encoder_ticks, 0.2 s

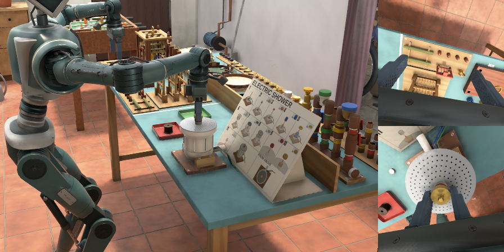R joints 102 64 -102 92 -84 90 47, 474 -377 181, -1 0 -100, -33 -94 0, 31. L joints 109 71 -91 122 -76 101 -127, 359 294 254, 0 0 -100, 0 100 0, 110. Torso joints 385. Base. Camera -124 -1718 791, 35 84 -41, 92 -39 0
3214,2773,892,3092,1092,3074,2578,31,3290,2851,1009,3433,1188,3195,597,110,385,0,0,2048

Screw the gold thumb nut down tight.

3222,2770,883,3086,1099,3069,2893,1,3293,2849,1011,3430,1190,3198,597,110,383,0,0,2048
